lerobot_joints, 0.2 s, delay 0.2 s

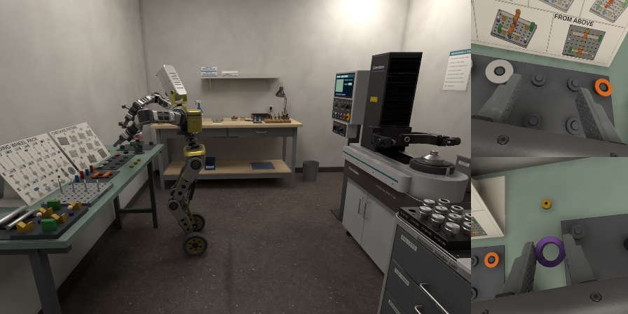R joints 119 40 -111 116 -107 70 80, 501 -141 178, 59 -1 -81, -1 -100 0, 32. L joints 106 57 -119 131 -146 58 85, 479 175 100, 75 -14 -65, -19 -98 0, 66. Torso joints 406. Base. Camera -49 2057 501, -16 -95 -27, -99 17 0
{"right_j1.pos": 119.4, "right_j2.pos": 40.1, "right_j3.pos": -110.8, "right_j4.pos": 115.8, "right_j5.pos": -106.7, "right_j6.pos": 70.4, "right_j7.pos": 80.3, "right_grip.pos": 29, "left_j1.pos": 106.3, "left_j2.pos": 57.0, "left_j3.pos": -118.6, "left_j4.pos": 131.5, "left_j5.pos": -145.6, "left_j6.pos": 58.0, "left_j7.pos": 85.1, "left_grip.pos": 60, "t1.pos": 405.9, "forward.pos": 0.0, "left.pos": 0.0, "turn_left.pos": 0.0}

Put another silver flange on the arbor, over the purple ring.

{"right_j1.pos": 127.0, "right_j2.pos": 29.1, "right_j3.pos": -102.8, "right_j4.pos": 119.4, "right_j5.pos": -94.8, "right_j6.pos": 83.4, "right_j7.pos": 97.1, "right_grip.pos": 21, "left_j1.pos": 100.0, "left_j2.pos": 61.2, "left_j3.pos": -119.8, "left_j4.pos": 115.1, "left_j5.pos": -146.5, "left_j6.pos": 40.0, "left_j7.pos": 73.8, "left_grip.pos": 60, "t1.pos": 404.0, "forward.pos": -0.1, "left.pos": 0.2, "turn_left.pos": 0.0}
